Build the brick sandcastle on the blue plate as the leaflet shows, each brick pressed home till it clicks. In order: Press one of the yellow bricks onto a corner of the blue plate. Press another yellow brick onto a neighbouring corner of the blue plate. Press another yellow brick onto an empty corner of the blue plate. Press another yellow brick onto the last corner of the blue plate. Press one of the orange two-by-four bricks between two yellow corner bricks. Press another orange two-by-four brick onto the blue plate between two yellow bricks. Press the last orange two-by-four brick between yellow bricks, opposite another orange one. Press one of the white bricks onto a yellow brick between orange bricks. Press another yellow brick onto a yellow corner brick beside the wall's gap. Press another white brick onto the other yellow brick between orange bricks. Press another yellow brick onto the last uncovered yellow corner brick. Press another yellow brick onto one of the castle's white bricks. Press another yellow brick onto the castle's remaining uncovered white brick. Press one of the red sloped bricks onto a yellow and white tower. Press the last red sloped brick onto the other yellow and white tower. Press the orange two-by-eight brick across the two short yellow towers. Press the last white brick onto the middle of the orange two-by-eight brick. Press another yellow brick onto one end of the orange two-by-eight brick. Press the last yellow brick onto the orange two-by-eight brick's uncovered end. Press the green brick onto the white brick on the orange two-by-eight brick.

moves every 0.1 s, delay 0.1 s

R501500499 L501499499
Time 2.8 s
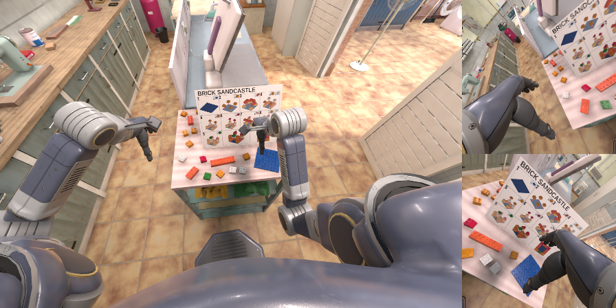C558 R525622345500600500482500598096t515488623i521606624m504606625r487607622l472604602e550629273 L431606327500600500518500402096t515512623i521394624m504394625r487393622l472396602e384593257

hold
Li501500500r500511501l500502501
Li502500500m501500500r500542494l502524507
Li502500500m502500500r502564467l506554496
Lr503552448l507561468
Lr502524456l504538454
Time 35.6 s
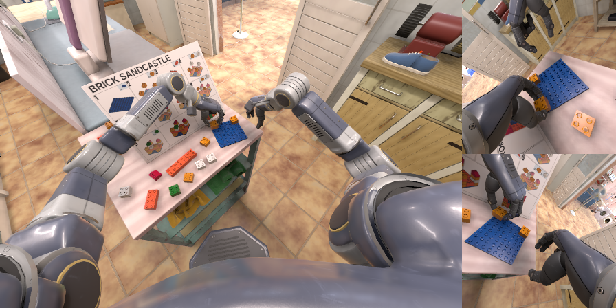C558 R522614362499600501461499592048t515515624i524578625m507579625r490540566l479539559e594594299 L479625368500600500409500459025t515473624i523433625m506433625r490457556l478458551e414586295

L501505499
L501505501
L499503499
L498500496
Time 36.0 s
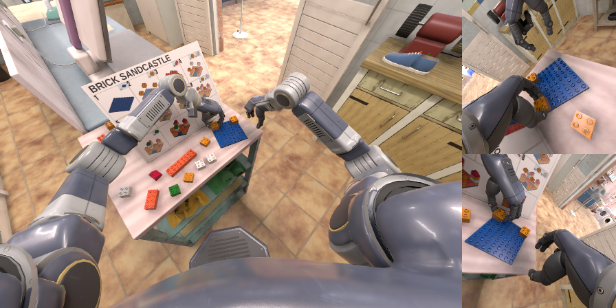C558 R522614362499600501461499592048t515515624i524578625m507579625r490540566l479539559e594594299 L479627368500600500409500459025t515473624i523433625m506433625r490457556l478458551e414587295

L499500498
L502500502
L502503503
L500508500
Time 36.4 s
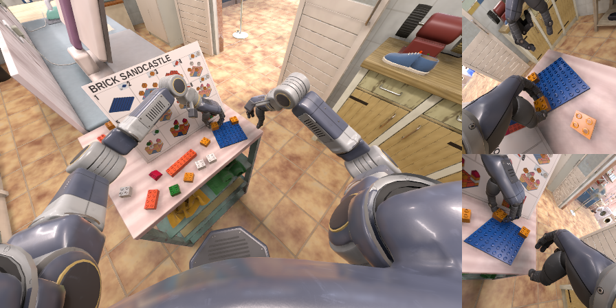C558 R522614362499600501461499592048t515515624i524578625m507579625r490540566l479539559e594594299 L480627369500600500409500459025t515473624i523433625m506433625r490457556l478458551e415587296

L498511498
L497513498
L497512498500500501500
hold
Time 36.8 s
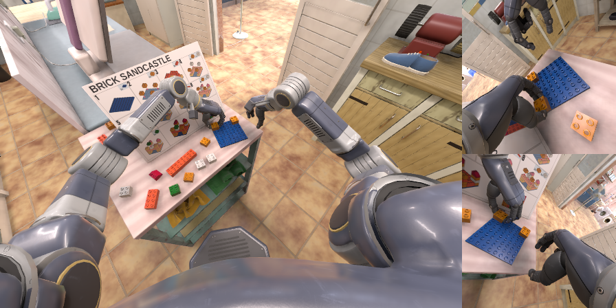C558 R522614363499600501461499592048t515515624i524578625m507579625r490540566l479539559e594594300 L480628369501600501409501459025t514473624i523433625m506433625r490457556l478458551e415588296

hold
L498505499t503477493i499512497m499511496
L498500499500500500500t500498500i500501500m500501500
L498499499t500501500i500499500m500499500
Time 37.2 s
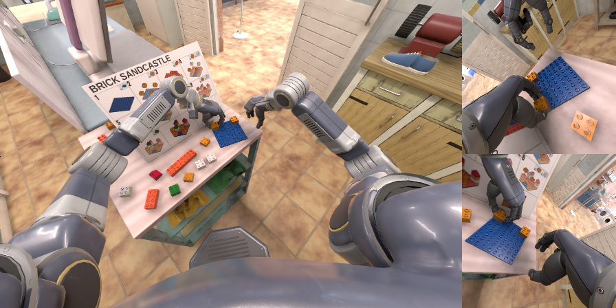C558 R522614363499600501461499592048t515515624i524578625m507579625r490540566l479539559e594594300 L480628369500600501409500459026t515473624i523433625m506432625r490457556l478458551e415588296

Lt500502500i500497500m500498500
L499499498t500503500i500497500m500497500
R500499498 L499497498t500508500i500493500m500493500r500501502l500501501
L499491499t500508500i500493500m500492500r500501504l500502504
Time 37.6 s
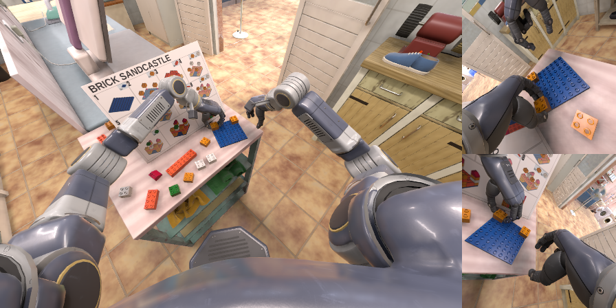C558 R522614362499600501461499592048t515515624i524578625m507579625r490540566l479539559e594594299 L479628369500600501409501459033t514477624i523429625m506429625r490457556l478458551e414588295

R499500498 L500481499500499500500t500505500i500496500m500496500r500502507l500501503
R493500497500498500500 L499466499501495499500r500501506l501501505e493484504
R485499495500495500500 L497453499501490499500t501502500i500498500m500498500r500500504e488480502
R472499491500490500500 L493447498501486498500m500498500r500500502l500500503e487478502
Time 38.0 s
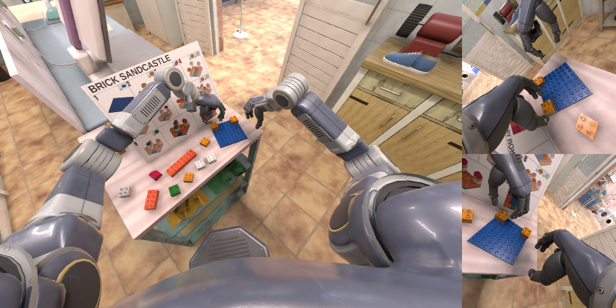C558 R520614362499600501459499591048t515515624i524578625m507579625r490540566l479539559e593594299 L479617369501600502411502454044t514483624i523424625m506424625r490460563l478460556e413584296

R460499488500486500500 L491445498501485498500r500500502l500500502
R453498487500484499500 L486445499501485498500r500500502
R451498486500484499500 L482447499501485498500r500500502
R450498485500483500500e475492521 L477449500501485498500l501500501e487473498
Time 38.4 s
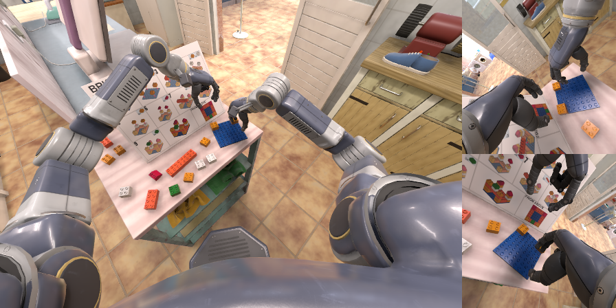C558 R503614357500600500441500581048t515515624i524578625m507579625r490540566l479539559e587593306 L474593369503600504424505435048t515485624i523422625m506422625r490459565l478460558e407574296

R450499485500483501500e475492519 L474450499500485498500
R452501486500483500500 L470453499500485498500
R454503486500484500500 L466456499501485498500
R461507489500486500500 L461461500501485498500
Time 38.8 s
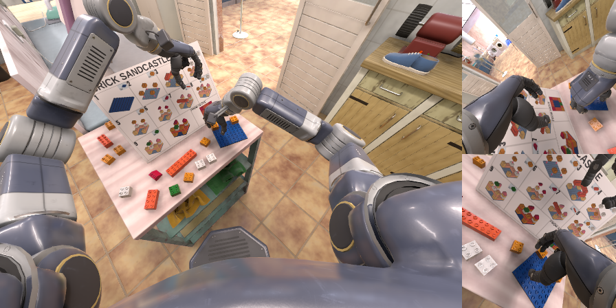C558 R482614351500600500422500563048t515515624i524579625m507579625r490540566l479539559e575589315 L463572369505600506441508420048t515485624i523422625m506422625r490459566l479460559e401563294

R471511491500489501500 L457464500500485498500
R485511495500493501500 L454469500500485498500e484482486
R495509497 L452474500500485498500
R500505498501499500500 L449479500500485498500
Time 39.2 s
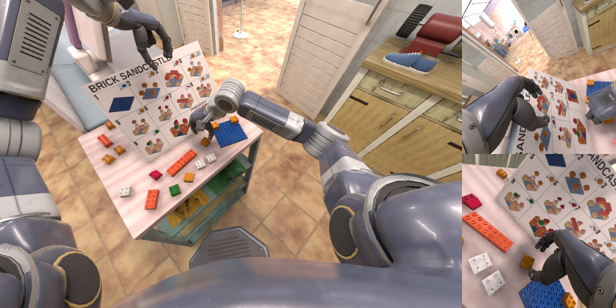C558 R471618348500600499414500552048t515515624i524579625m507579625r490540566l479539559e567590317 L443558369507599508461510408048t515485624i523422625m506422625r490459566l479460559e395555289

L447484500500485498500
R501500500 L446490500500485497500e486497484
L445496500500485497500e486496484
L445502500500485498500
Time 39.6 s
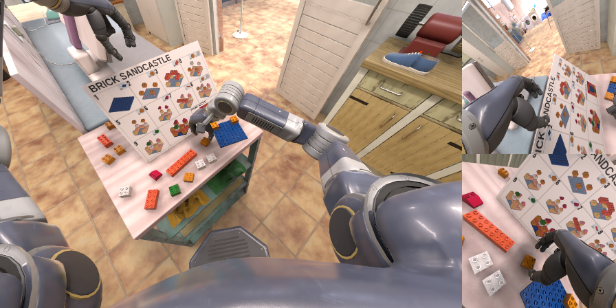C558 R471619348500600500414500551048t515515624i524579625m507579625r490540566l479539559e566591317 L420552370510599510483511402048t515485624i523422625m506422625r490459566l479460559e389552283

L446507500500485498500
L448514500500485497500
L449519500500485497500
L452524500500486497500e491511487
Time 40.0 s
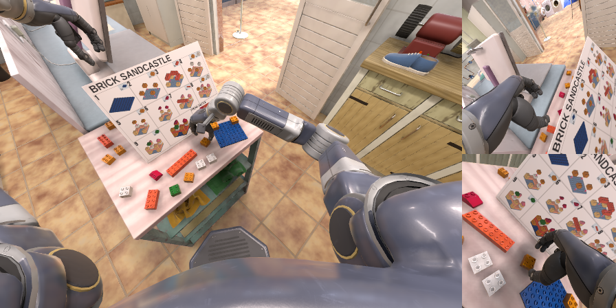C558 R471620348500600500414500551048t515515624i524579625m507579625r490540566l479539559e567591317 L396557370512599512506511401048t515485624i523422625m506422625r490459566l479460559e384554276

L455529500499486497500
L458534500499485498500
L462539500499485498500
R501499499 L467543500500485497500
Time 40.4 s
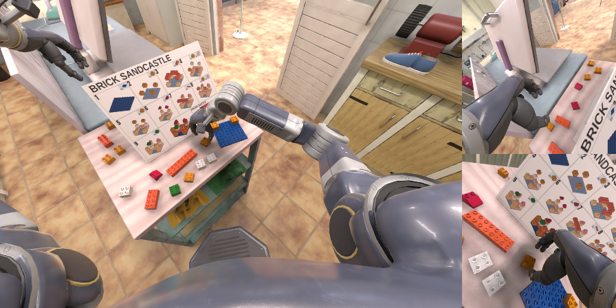C558 R471620348500600500414500551048t515515624i524579625m507579625r490540566l479539559e567591317 L376570370513598513528509405048t515485624i523422625m506422625r490459566l479460559e380560271

L472546499500485497500
L477549499499485497500e500522493
L482551500499485497500e501519495
L486552499499485497500
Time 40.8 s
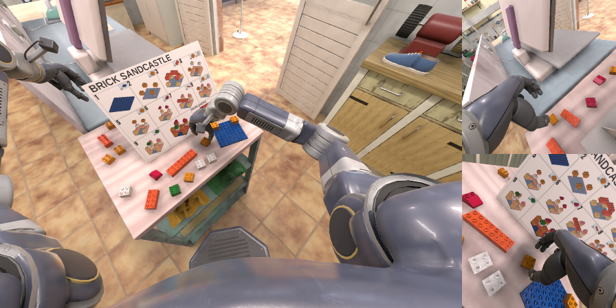C558 R471619348500600500414500551048t515515624i524579625m507579625r490540566l479539559e567591317 L364591371516598515549506413048t515485624i523422625m506422625r490459566l479460559e380570267

L490551499499486497500
L495545499499488497500
L498536499499490497500
L500525499499493498500
